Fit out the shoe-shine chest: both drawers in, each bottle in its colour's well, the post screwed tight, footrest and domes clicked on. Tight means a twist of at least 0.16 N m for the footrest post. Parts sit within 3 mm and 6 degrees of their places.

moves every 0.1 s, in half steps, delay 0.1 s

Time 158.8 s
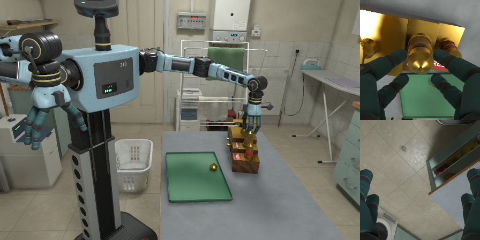C524 R421580399500600500561500579111t519434631i519566631m481566631r481434631e347537418 L587631520500600500507500400031t518523631i519477631m481477631r481523631e530570571

L472496500
L481500501500502500500
hold
hold
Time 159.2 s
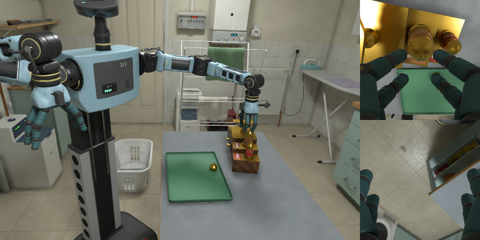C524 R421580399500600500561500579111t519434631i519566631m481566631r481434631e348537418 L583629520500600500507500400031t518523631i519477631m481477631r481523631e529570574

hold
hold
Lt500490500i500510500m500510500r500490500
L500500500t500490497i500514496m500515496r500485496
L499504498t500497500i500503500m500504500r500496500
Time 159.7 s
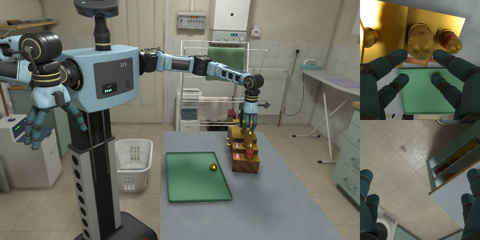C524 R421580399500600500561500579111t519434631i519566631m481566631r481434631e348537418 L583629520500600500506500400021t518518631i519481631m481481631r481519631e529570575

L499510498t500497501i500503501m500503501r500497501
L498512501t500489496i500517493m500517493r500483493
L498514501t500497501i500502501m500501501r500499501
L499514503t500497499i500505498m500505498r500495498
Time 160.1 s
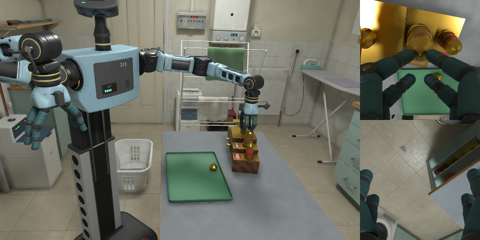C524 R421580399500600500561500579111t519434631i519566631m481566631r481434631e348537418 L583631520500600500506500400007t518512630i519489630m481493628r481507628e529570574

L499518503m500501500
L499524503i500505498
L499528503
L499530503
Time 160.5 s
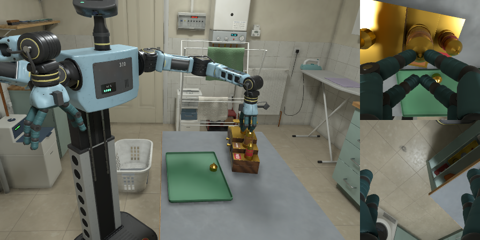C524 R420580399500600500561500579111t519434631i519566631m481566631r481434631e348537418 L583631520501600500506500400009t518512630i519487629m481493629r481507629e529570574

L500534504
L502538504
L502540504
L503504503502500504500
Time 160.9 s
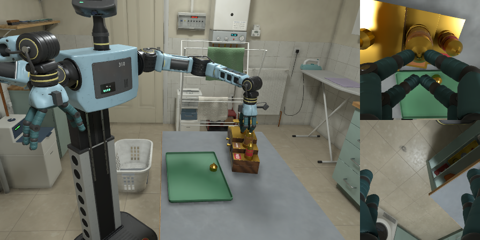C524 R420581399500600500561500579111t519434631i519566631m481566631r481434631e348537418 L583632520503600500506499400011t519512629i519486629m481493629r481507629e529571574

hold
hold
hold
L499506503499500503500
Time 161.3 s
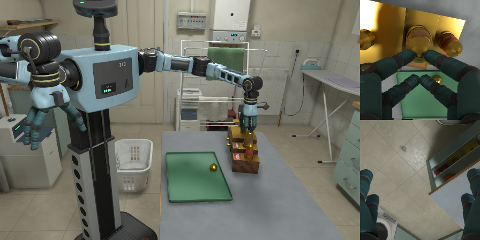C524 R421581399500600500561500579111t519434631i519566631m481566631r481434631e348537418 L583631520502600500506500400010t518512630i519486630m481493629r481507629e529571574

hold
L497498503500500504500t500499500i500503499m500501500r500499500
L496480502t500501500i500500499m500500499r500499500
L478478494t500503500i500497500m500498500r500502500
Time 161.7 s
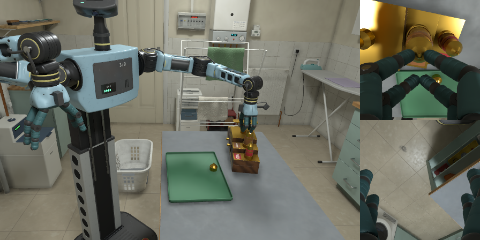C524 R421581399500600500561500579111t519434631i519566631m481566631r481434631e348537418 L583631520501600500507500400010t518512630i519486630m481493629r481507629e529570574

L449492480t500505500i500495500m500495500r500505500
L419514466500502500500t500513501i500486502m500483502r500517502
L398534455t500512501i500489501m500483502r500517502
L389548450t500509501i500492501m500486502r500514502
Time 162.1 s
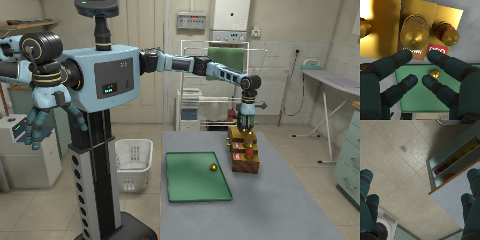C524 R421580399500600500561500579111t519434631i519566631m481566631r481434631e347537418 L575631516501600500506500400027t518521630i519478630m481483630r481517630e528571577

L386556447r500508501
L391566449t500502500i500498500m500496500
L397576453m500498500
L408590460499502503500
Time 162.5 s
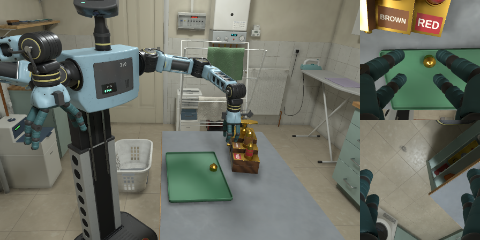C524 R421580399500600500561500579111t519434631i519566631m481566631r481434631e348537418 L560638509501600501506501400038t518527631i519473631m481473631r481527631e528573577

L424604466i500499500r500501500
L445604477498502501500
L465594488
L481568495
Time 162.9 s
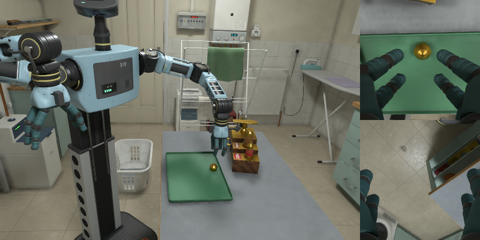C524 R421580399500600500561500579111t519434631i519566631m481566631r481434631e348537418 L547656502500600501505501400039t518528631i519472631m481473631r481528631e527581573

L491540499
hold
hold
hold
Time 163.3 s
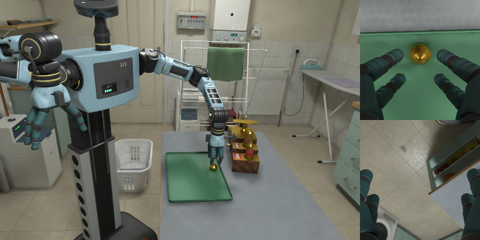C524 R421580399500600500561500579111t519434631i519566631m481566631r481434631e348537418 L546662502500600500505500400039t518528631i519472631m481473631r481528631e527583572

hold
L498512501t500495500i500504500m500505500r500495500
L499526503
L499540503t500495500i500504500m500505500r500495500
L499548503t500495500i500504500m500505500r500495500
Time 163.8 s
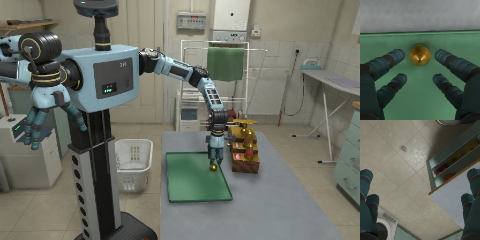C524 R421580399500600500561500579111t519434631i519566631m481566631r481434631e348537418 L546664502500600500505500400033t518524631i519475631m481476631r481525631e526584572

L498546501t500496500i500504500m500505500r500495500
L498540501t500495500i500504500m500505500r500495500e498510486
L499526503t500495500i500504500m500505500r500495500
Lt500496500i500504500m500505500r500495500
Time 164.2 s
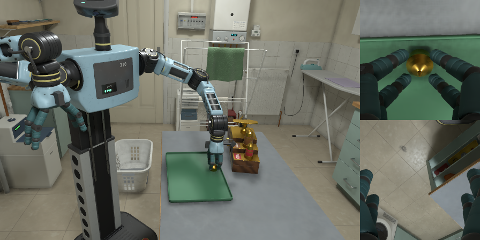C524 R421580399500600500561500579111t519434631i519566631m481566631r481434631e348537418 L545672502500600500505500400022t518518631i519480631m481482631r481518631e526586569

Lt500501500i500504500m500499500r500495500
L499502503t500499500i500500501m500502500r500499500
Lt500495498i500505498m500507497r500494497
L499496503t500491497i500510496m500514495r500489495
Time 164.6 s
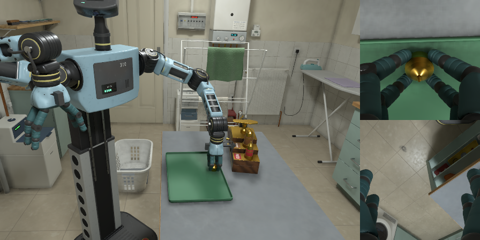C524 R421580399500600500561500579111t519434631i519566631m481566631r481434631e348537418 L546673502500600500505500400019t518517631i519481631m481483631r481516632e526586569

L499474503t500490496i500514494m500516494r500486494
L501444502i500513495m500514495
L503408507
L508380514
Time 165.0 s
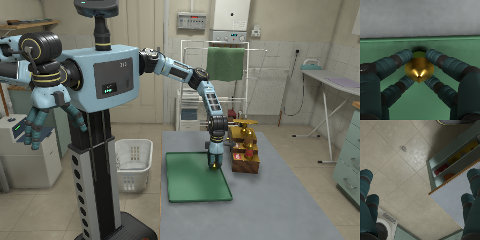C524 R421581399500600500561500579111t519434631i519566631m481566631r481434631e348537418 L546668502500600500505500400014t519514630i519484630m481485630r481513630e526584571

L515366526
L526362537
L536368552
L544376566
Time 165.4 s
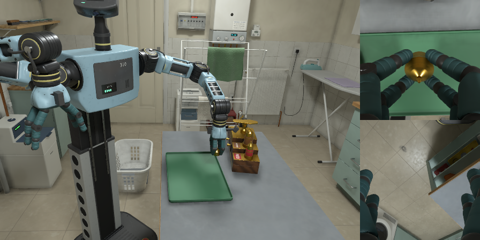C524 R421581399500600500561500579111t519434631i519566631m481566631r481434631e348537418 L548650505501600500505500400014t519514630i519484630m481485630r481513630e527578577

L554390580
L563402591501498502500
L571418601
L576432607
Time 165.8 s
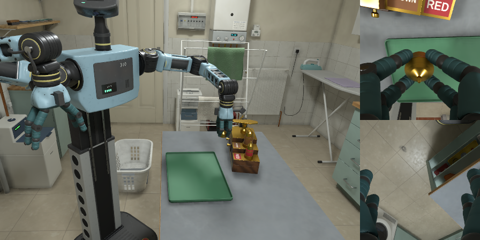C524 R421580399500600500561500579111t519434631i519566631m481566631r481434631e348537418 L557631518500600500505500400014t519514630i519484630m481485630r481513630e524569588

L580444612
L581456616
L583466620
L583474620
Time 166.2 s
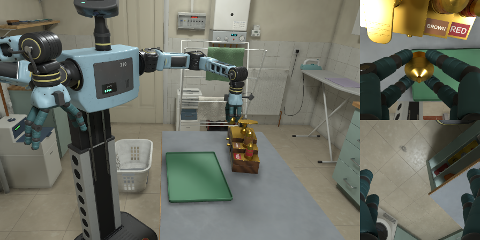C524 R421580399500600500561500579111t519434631i519566631m481566631r481434631e348537418 L569623533499600500506500400014t519514630i519484630m481485630r481513630e522567594

L584484621501498497500
L586494621
L581518616
L572542604
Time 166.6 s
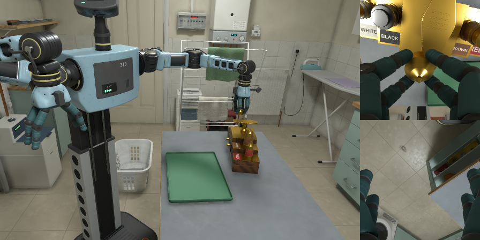C524 R421580399500600500561500579111t519434631i519566631m481566631r481434631e348537418 L584620554500600499506499400014t519514630i519484630m481486630r481513630e520566596

L553560578e512506482
L534564551e510510483
L517548526
L505528511
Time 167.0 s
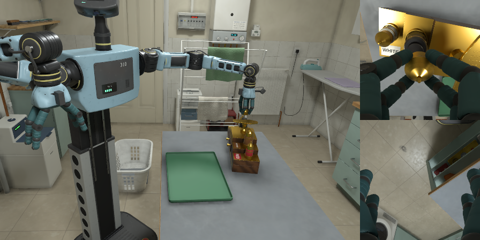C524 R421580400500600500561500579111t519434631i519566631m481566631r481434631e348537418 L593629566499600499506500400014t519514630i519484630m481486630r481513630e522567594

hold
Lt499493498i501512496m501513495r501489496
hold
hold
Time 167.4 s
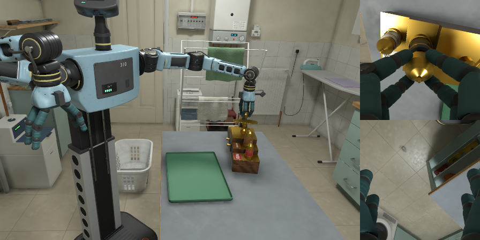C524 R421580399500600500561500579111t519434631i519566631m481566631r481434631e348537418 L593631567500600500506500400014t519514630i519484630m481486630r481513630e521568594

hold
hold
L497498499
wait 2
L495498498
L493500499
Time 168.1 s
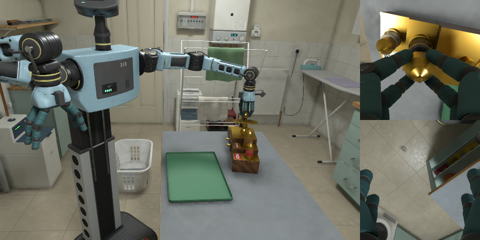C524 R421580399500600500561500579111t519434631i519566631m481566631r481434631e348537418 L593631566500600500506500400014t519514630i519484630m481486630r481513630e521568594

L493508499
L496516500
L497522499
L498522501
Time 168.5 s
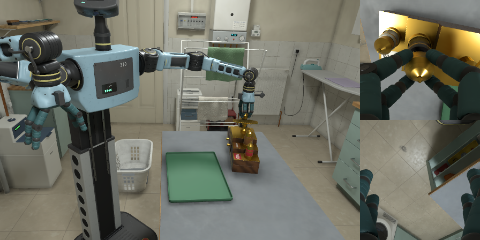C524 R421580399500600500561500579111t519434631i519566631m481566631r481434631e348537418 L593633566500600500506500400014t519514630i519484630m481486630r481513630e521568594

L498516501
hold
hold
hold
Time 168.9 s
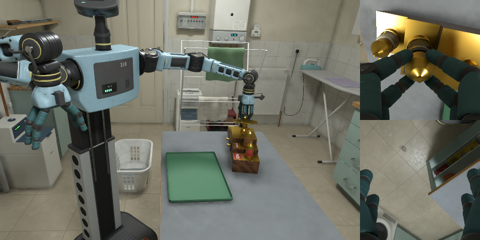C524 R421580399500600500561500579111t519434631i519566631m481566631r481434631e348537418 L593635566500600500506500400014t519514630i519484630m481486630r481513630e522569593

hold
Lt500496499i500506498m500506498r500494498
Lt500501500i500501500m500501500r500501500
Lt500502500i500498500m500498500r500502500
Lt500504500i500496500m500496500r500504500
Lt500506500i500493500m500493500r500507500
Lt500507500i500493500m500493500r500508500
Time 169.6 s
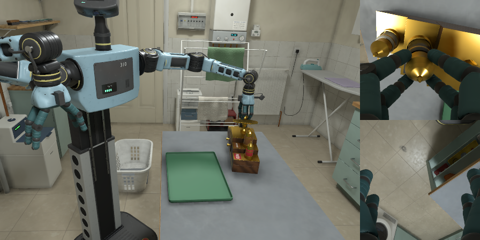C524 R421580399500600500561500579111t519434631i519566631m481566631r481434631e348537418 L593635566500600500506500400020t519517631i519481630m481483631r481516631e522569593

Lt500504500i500496500r500505500
Li500500501m500498500
L496490502
L496476502
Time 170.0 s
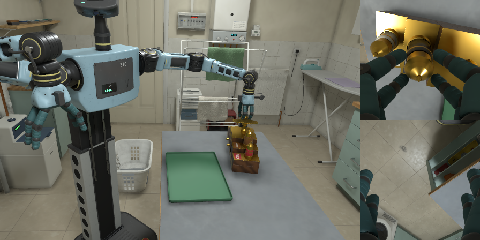C524 R421580399500600500561500579111t519434631i519566631m481566631r481434631e348537418 L593635566500600500506500400031t519523631i519476631m481477631r481523631e521569594

L494464500
L490458502
L483464500
L472478500
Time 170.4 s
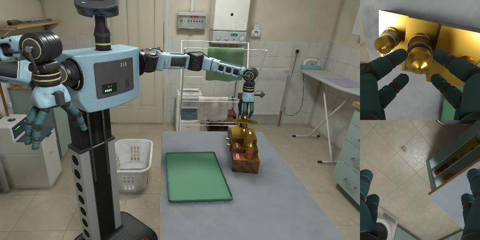C524 R421580399500600500561500579111t519434631i519566631m481566631r481434631e348537418 L592630566500600500506500400030t519523631i519477631m481477631r481523631e521567595

L470490501
hold
hold
hold
